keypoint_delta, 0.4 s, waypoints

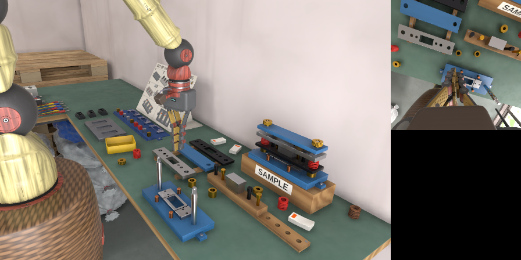R -42 396 836, 0 100 0, 82 0 -58, 0. Base. Camera 570, 1 38 92, 100 -2 0

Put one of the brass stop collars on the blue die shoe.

R510503509459501505542500494
